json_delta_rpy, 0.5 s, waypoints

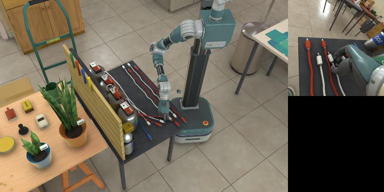R 360 -306 718, 2 12 -99, 98 -19 -1, 26, tips 15 27 124, 24 67 125, 6 67 125, -10 40 66, -21 39 60. Base. Camera 1500 -565 2334, -64 5 -77, 7 100 1

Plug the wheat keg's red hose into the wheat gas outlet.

{"arm": {"position": {"x": -3.9, "y": -39.2, "z": 0.2}, "thumb": {"thumb_x": 0.1, "thumb_y": -0.2, "thumb_z": 0.0}, "index": {"index_x": 0.0, "index_y": -0.3, "index_z": -0.1}, "middle": {"middle_x": 0.0, "middle_y": 0.1, "middle_z": 0.0}, "ring": {"ring_x": -0.1, "ring_y": 0.5, "ring_z": -0.5}, "little": {"little_x": 0.3, "little_y": 0.0, "little_z": 0.1}}, "base": {"forward": -0.1, "left": 0.0, "turn_left": 0.0}}
